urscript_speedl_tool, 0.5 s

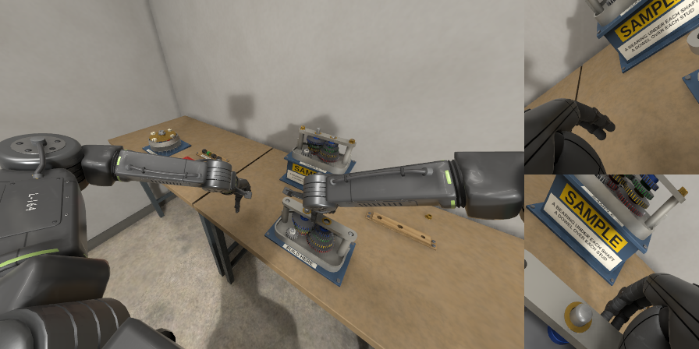R 172 437 352, 1 100 0, 61 0 79, 29, tips 13 16 105, 20 57 105, 5 57 105, -9 36 47, -19 35 43. L -68 446 422, 0 100 0, -30 0 -95, 75, tips 13 4 104, 20 -83 105, 5 -83 105, -8 -34 55, -17 -33 50. Base. Camera 577, 0 62 79, 100 0 0

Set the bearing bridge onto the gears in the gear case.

speedl(in_tool([0.001, -0.012, 0.004, 0.00, 0.00, 0.00]), a=5) # right
rq_move(211) # right
set_thumb([0.000, 0.000, 0.000]) # right
set_index([0.000, 0.000, 0.000]) # right
set_middle([0.002, 0.003, 0.002]) # right
set_ring([0.000, 0.000, 0.000]) # right
set_little([0.000, 0.000, 0.000]) # right
speedl(in_tool([0.000, -0.001, 0.000, 0.00, 0.00, 0.00]), a=5) # left
rq_move(20) # left
set_thumb([0.000, 0.000, 0.000]) # left
set_index([0.000, 0.000, 0.000]) # left
set_middle([0.000, 0.000, 0.000]) # left
set_ring([0.000, 0.000, 0.000]) # left
set_little([0.000, 0.000, 0.000]) # left
set_base([0.000, 0.000, 0.000])
